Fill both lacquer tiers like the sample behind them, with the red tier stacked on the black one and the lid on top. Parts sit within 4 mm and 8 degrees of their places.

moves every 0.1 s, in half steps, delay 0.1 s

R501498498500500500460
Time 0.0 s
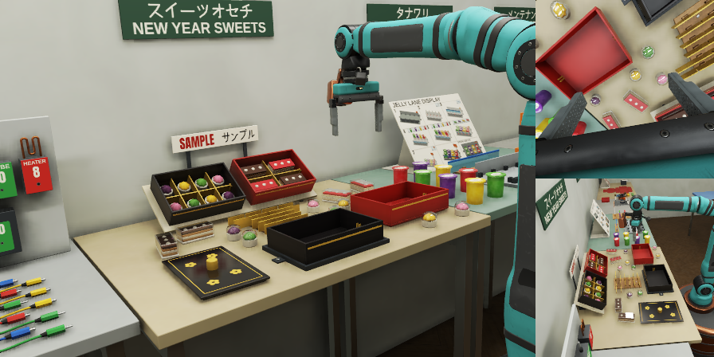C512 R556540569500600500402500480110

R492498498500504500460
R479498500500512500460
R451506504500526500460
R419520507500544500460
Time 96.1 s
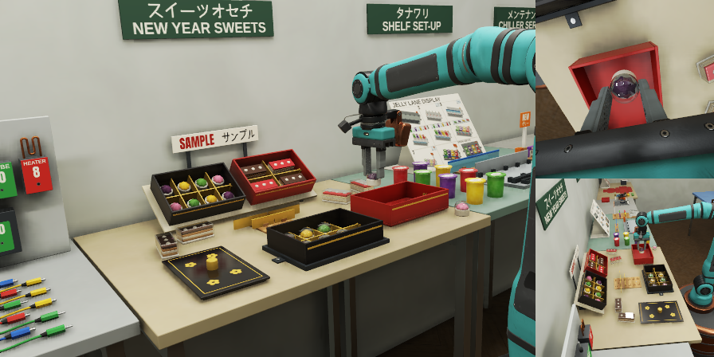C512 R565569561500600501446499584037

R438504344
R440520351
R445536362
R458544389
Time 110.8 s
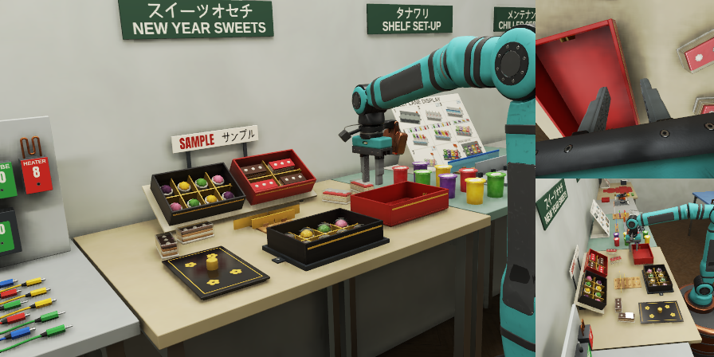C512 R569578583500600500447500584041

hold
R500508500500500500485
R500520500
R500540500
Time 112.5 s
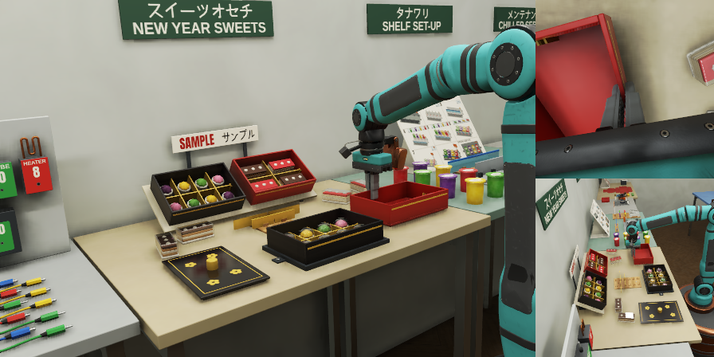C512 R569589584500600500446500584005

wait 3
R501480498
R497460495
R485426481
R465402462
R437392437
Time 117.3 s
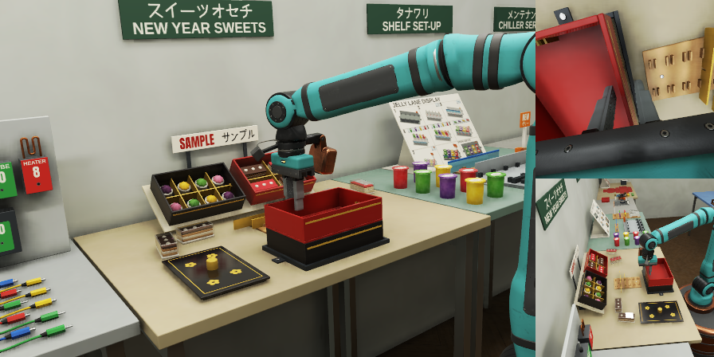C512 R510577529500600500446500584020

R501428502
R495438515
R485458535
R471488569
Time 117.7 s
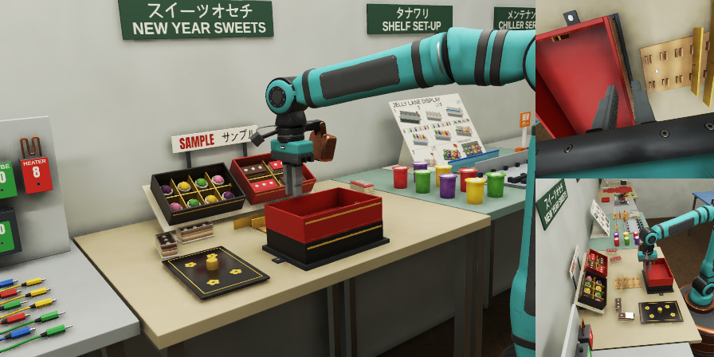C512 R510568529499600500446500584020

R457512600
R448540626
R441566641
R441586641
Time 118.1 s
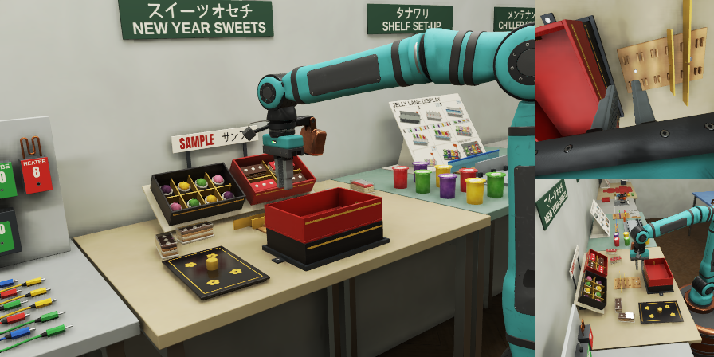C512 R504568543499600500446500584020

R446592632
R458578604
R471558575
R484532541
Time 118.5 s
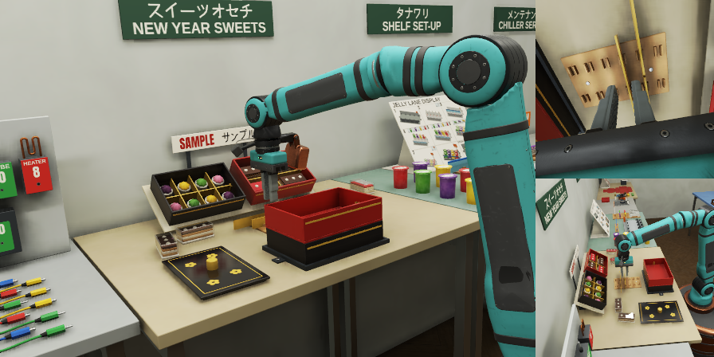C512 R495582564500600499446501584020

hold
hold
hold
R502498499
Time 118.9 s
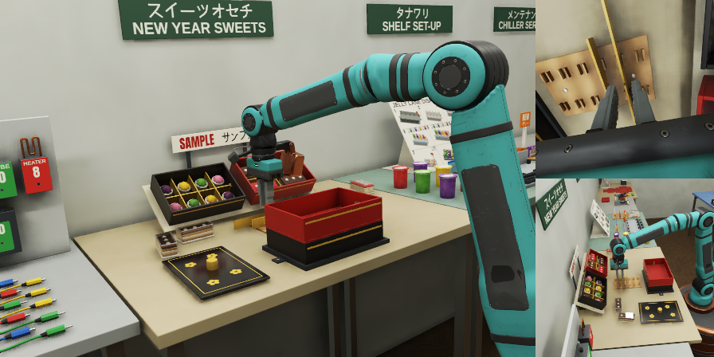C512 R493586569499600500446500584020

hold
R502502499
R502508499
R502522499
R502536499
R502544499
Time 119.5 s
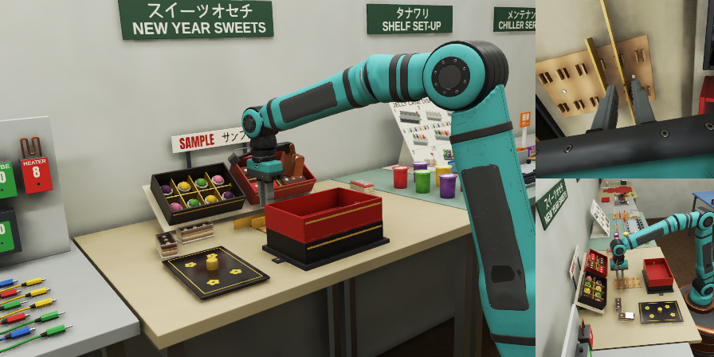C512 R493588569500600500446500584020

R502538499
R502528499
hold
hold
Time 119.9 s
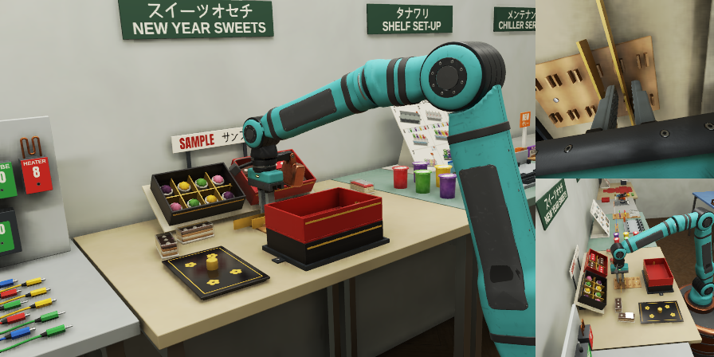C512 R493594569499600500446500584020

hold
hold
R502496499501500498480
hold
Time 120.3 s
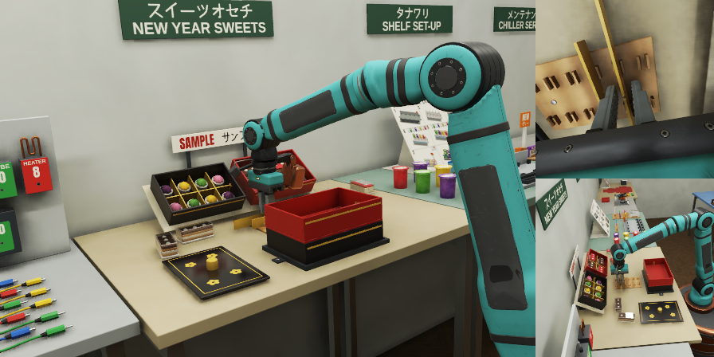C512 R493595569499600500446500584020

hold
hold
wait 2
R502482499
R502462499
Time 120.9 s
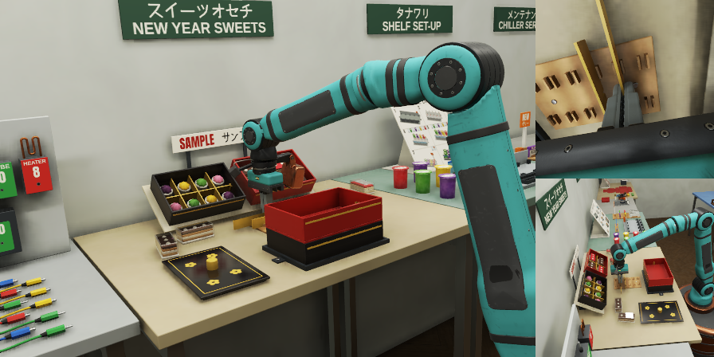C512 R493595569500600500446500584002

R502428499
R504402495
R515384479500504500500
R528376456499506502500
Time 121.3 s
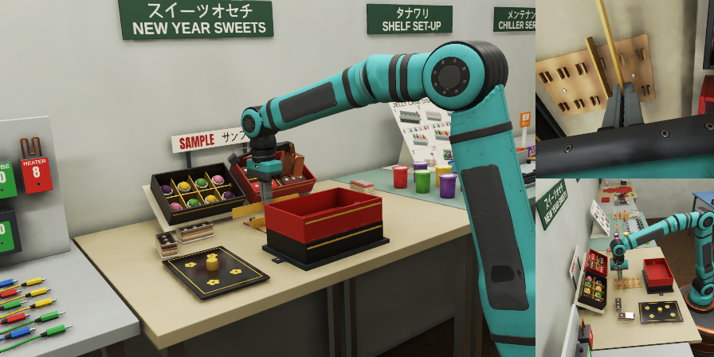C512 R494582569500600500446500584002

R550382423499512502500
R570394393500518500500
R585422371500522500500
R591452358500524500500
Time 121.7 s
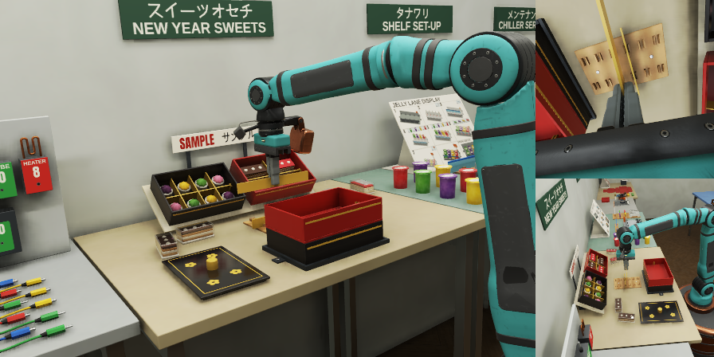C512 R501567558500600500452500588002

R594478355500524500500
R596492355498524499500
R593502359498524499500
R585510369498522499500
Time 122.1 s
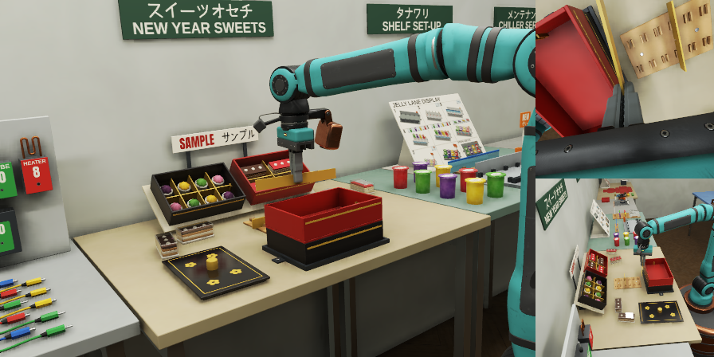C512 R515563535500600501464499593002

R569520395500518500500
R550528425500512500500
R530524457
hold
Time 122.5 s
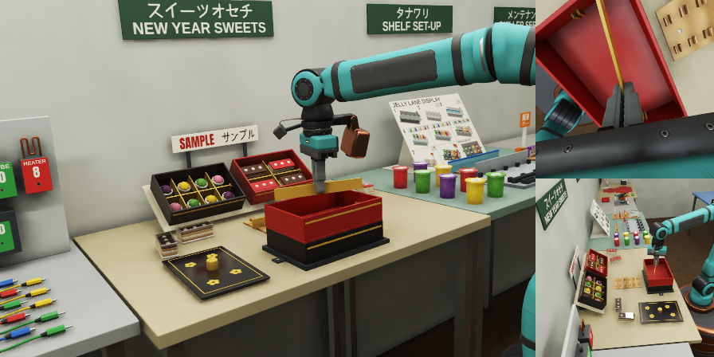C512 R525566519500600501473499596002

hold
hold
hold
R501506498
R501514498500496500500
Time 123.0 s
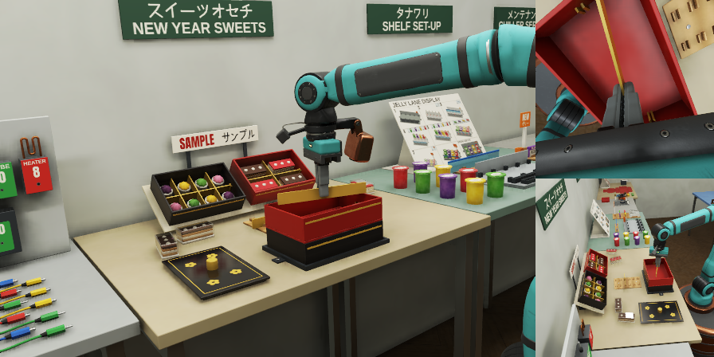C512 R526568518500600500473500596002

R501522498500486500500
R501522498500476500500
R501520498500466500500
R501518498500460500500
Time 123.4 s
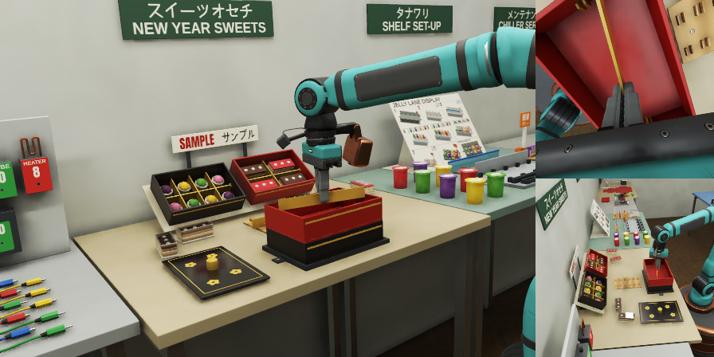C512 R526571518500600500466500594002

R501512498500462500500
R501508498500470500500
R501502498500480500500
R502500499
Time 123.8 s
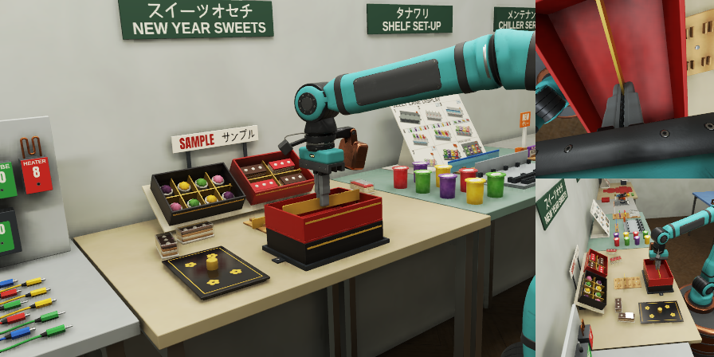C512 R526573518500600500449500586002

hold
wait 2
R501498498
R501500498
R501504498
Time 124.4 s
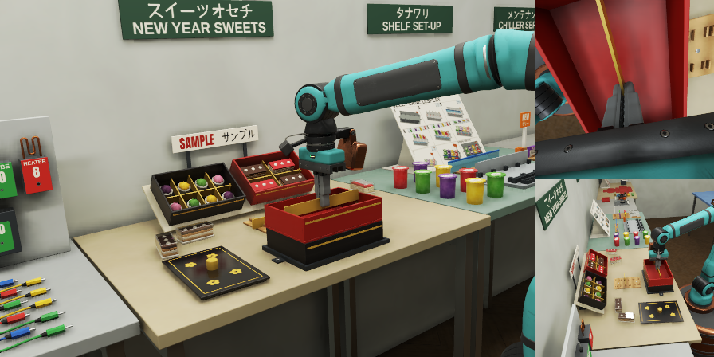C512 R526573518500600500446500584002

R501508498
R501510498
R502512499
R502514499
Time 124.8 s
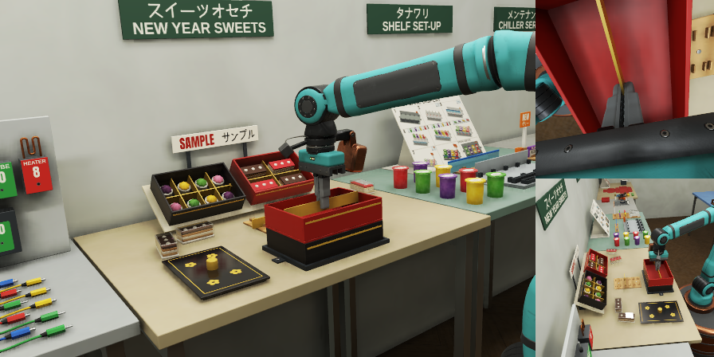C512 R526575518500600500446500584002

R502514499
R501514498
R501514498
R501514498
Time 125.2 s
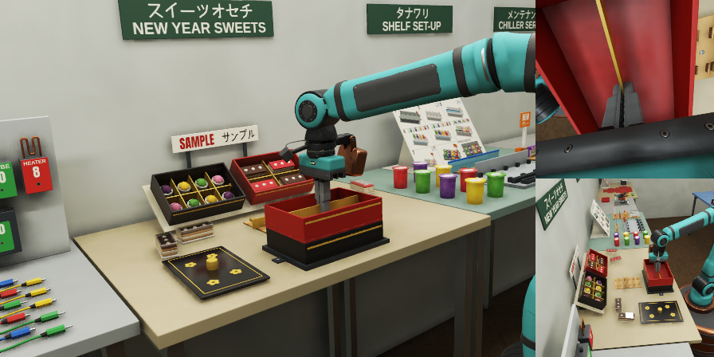C512 R526577518500600500446500584002

R501514498
R502512499
R502514499
R502512499
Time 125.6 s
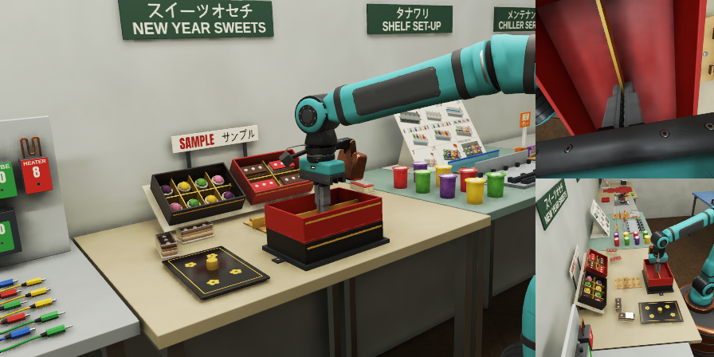C512 R526580518500600500446500584002

hold
R501504498
hold
hold
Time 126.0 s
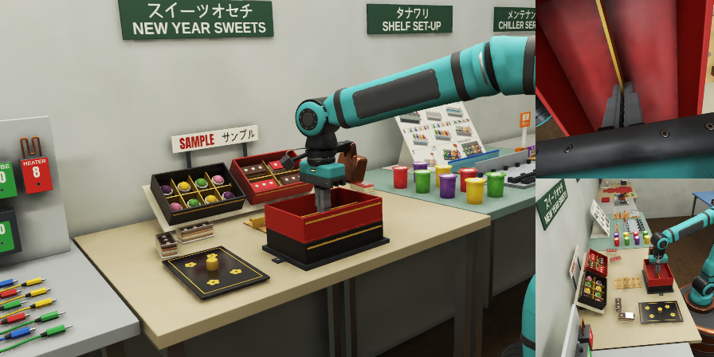C512 R526581518500600500446500584002

R501498498500500500518
hold
hold
hold
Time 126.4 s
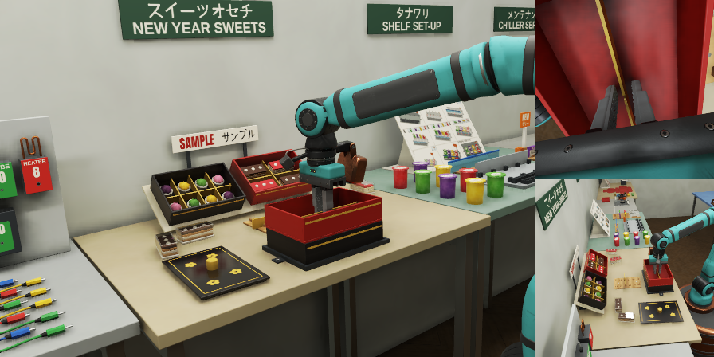C512 R526581518500600500446500584020

R502482499
R502462499
R502430499
R500408500
R496404505
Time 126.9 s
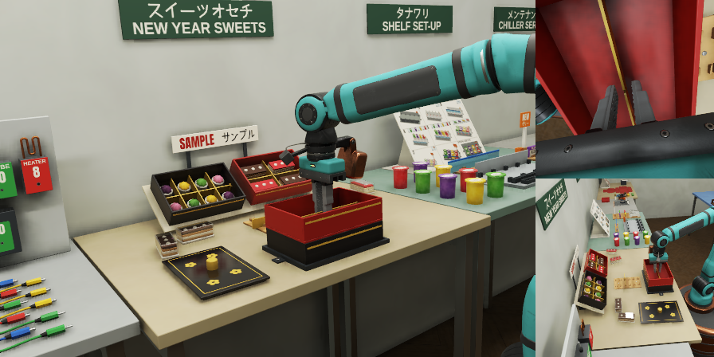C512 R526577518500600500446500584020

R490416514
R472446538
R452472563
R429500596
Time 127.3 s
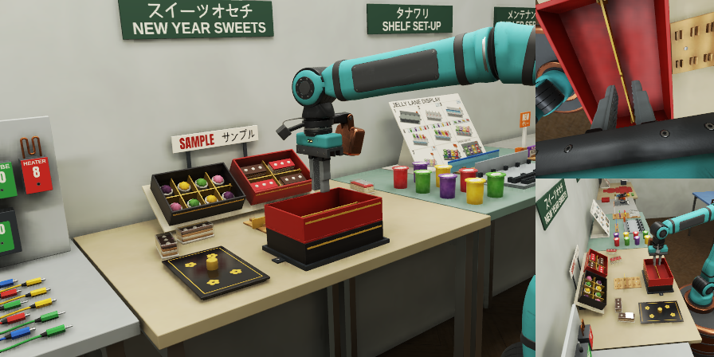C512 R525564520500600500446500584020

R412520618
R405548630
R399574635
R405592630
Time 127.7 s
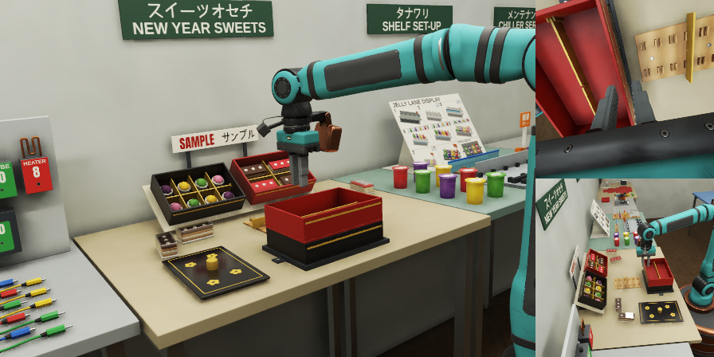C512 R512565536500600500446501584020

R411598622
R429586596
R450564569
R474538538
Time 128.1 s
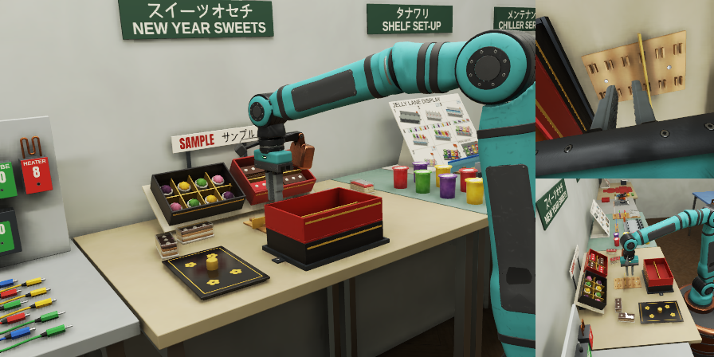C512 R497582557501600499446501584020

R489516517
hold
hold
hold
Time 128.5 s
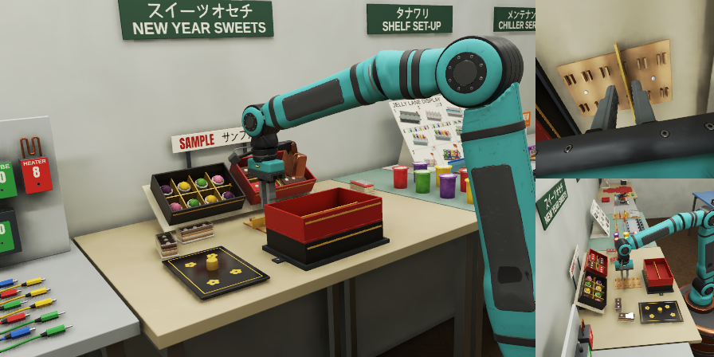C512 R494585561500600500446500584020

hold
R502504499
R502514499
R501530498
R501542498
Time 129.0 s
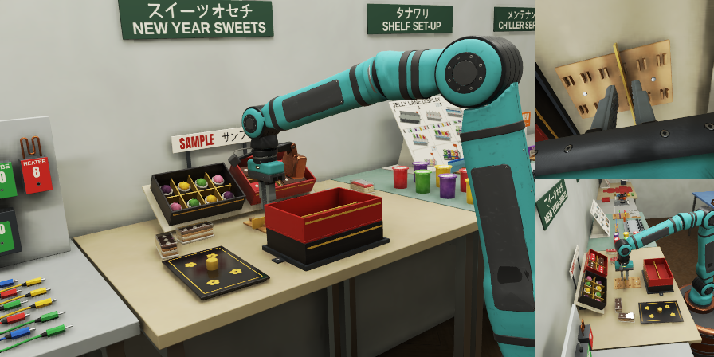C512 R494587561500600500446500584020

R501542498
R503534497
R502518499
hold
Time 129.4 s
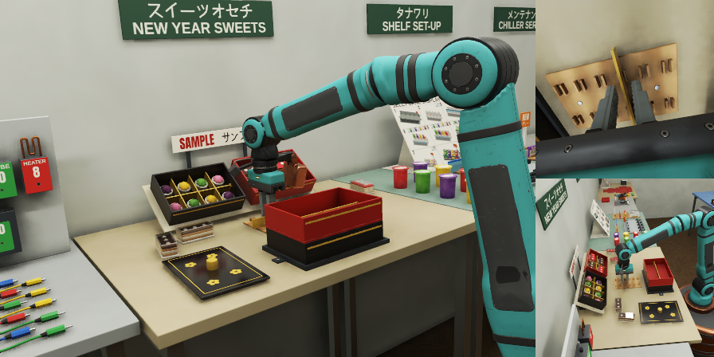C512 R494593561500600500446500584020

hold
hold
hold
R502498499500500500480
hold
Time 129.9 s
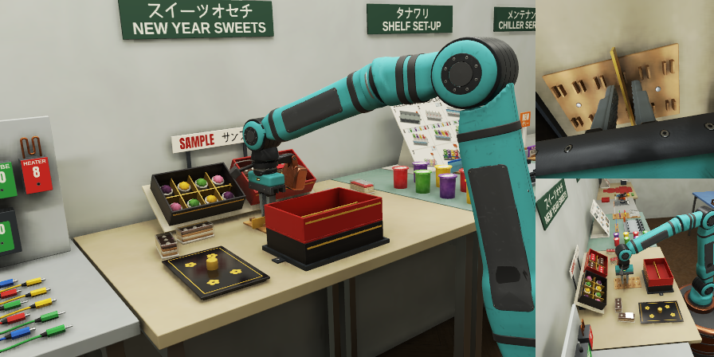C512 R494594561500600500446500584020

hold
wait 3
R501480498
R501460496
R503426497
